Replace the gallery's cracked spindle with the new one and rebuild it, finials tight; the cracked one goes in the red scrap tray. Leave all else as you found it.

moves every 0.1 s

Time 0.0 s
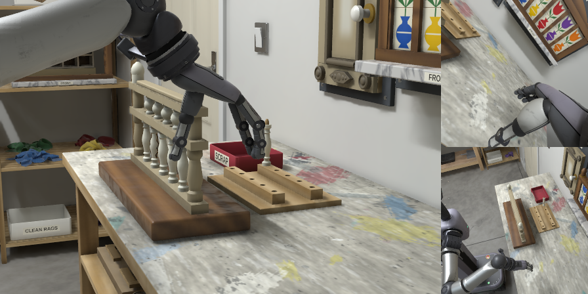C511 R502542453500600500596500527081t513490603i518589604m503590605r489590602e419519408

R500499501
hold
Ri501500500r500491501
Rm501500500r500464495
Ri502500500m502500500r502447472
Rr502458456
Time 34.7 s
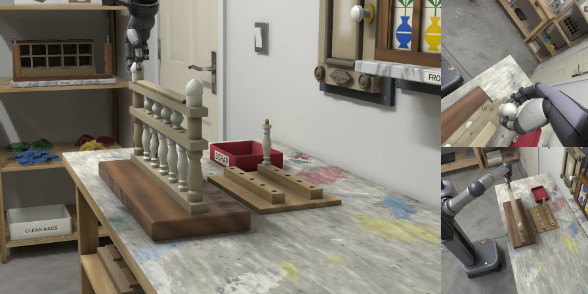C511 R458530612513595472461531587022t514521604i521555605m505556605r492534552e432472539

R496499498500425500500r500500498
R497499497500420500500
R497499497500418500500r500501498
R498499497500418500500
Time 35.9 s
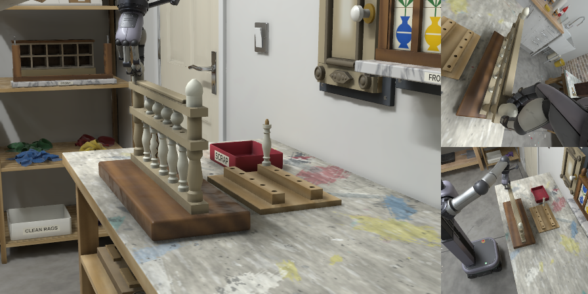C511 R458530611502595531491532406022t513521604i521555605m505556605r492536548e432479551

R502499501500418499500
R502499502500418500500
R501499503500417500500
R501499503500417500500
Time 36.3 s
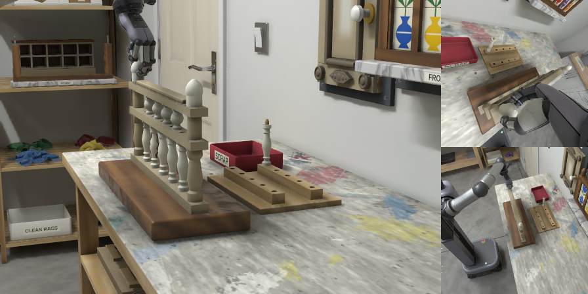C511 R459530612477595522568532434022t513521604i521555605m505556605r492536548e434478544

R500499503500417500500
R499499504500418499500
R498499504500418499500
R497499504500418500500
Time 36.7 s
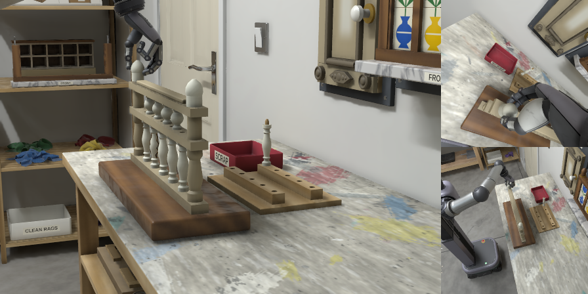C511 R459529612469595496594531512022t513521604i521555605m505557605r492536548e437479535

R497499503500418500500
R497498503500422500500
R497496502501442499500
R498495501
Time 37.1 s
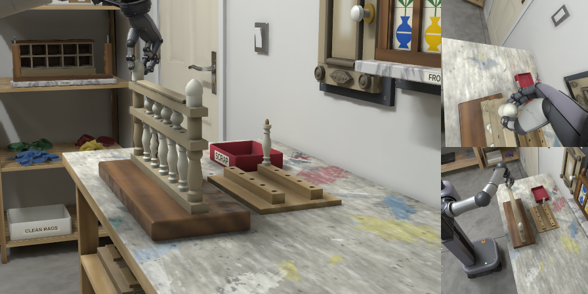C511 R458529612482595474554532578021t512522604i521555605m505557605r492536548e439485532

R499495500
R499497500500495500500
R499498500
hold
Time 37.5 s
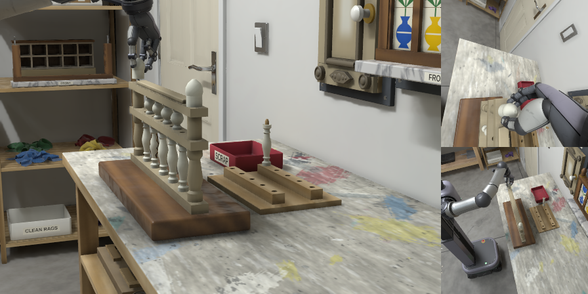C511 R458528612486595473544531584021t511522604i521555605m505557605r492536548e439485531

hold
Rt503515496i498491497r500501499
R499497500
R499490500t503514497i498492498m501492498
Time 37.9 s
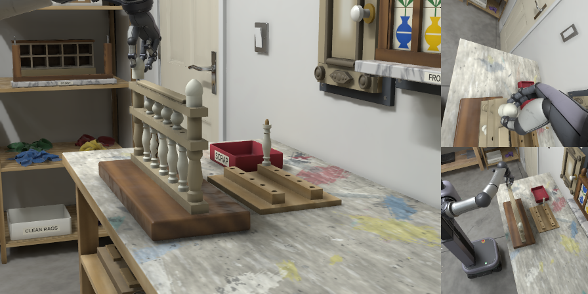C511 R458528612486595473544531584022t512522604i520555605m505557605r491536547e439485531

R497482503500501500500t502513497m501493498
R486481514500504500500i498493498
R474486528500507500500t501513497m500494498
R463495540499510500500
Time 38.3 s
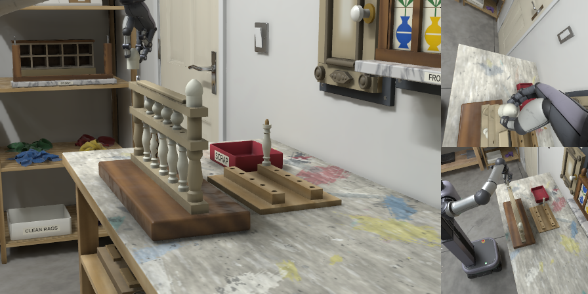C511 R454523617484595473548531582022t513521604i519555605m506557605r491537547e438482534

R458505546500513500500
R461522542500514500500t501513497
R468539533500514500500i499494498
R480554520500513500500
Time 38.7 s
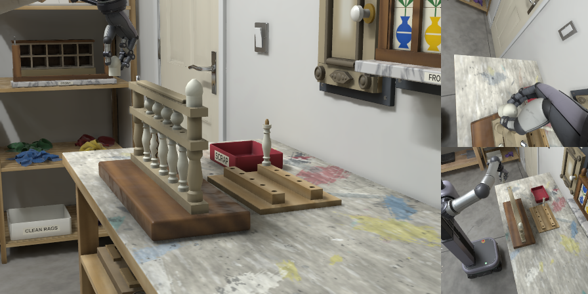C511 R443528628481595475558531575022t512521604i519555605m506557605r491537547e435481546

R489563510500511500500
R496567504501510500500
R498569501501509500500
R499569500501509500500
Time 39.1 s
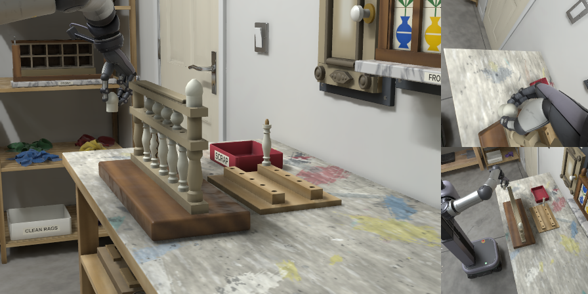C511 R441551631478595478567531567022t512521604i519555605m506557605r491537547e436489549

R499568499500509500500
R499562499500507499500
R499555500500505499500
R499547500
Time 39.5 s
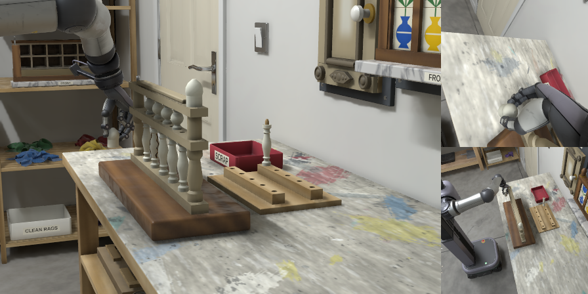C511 R441571631476595480572531562022t512521604i519555605m506557605r491537547e436498552

R499541500
R499530500
R499520500
R499512500
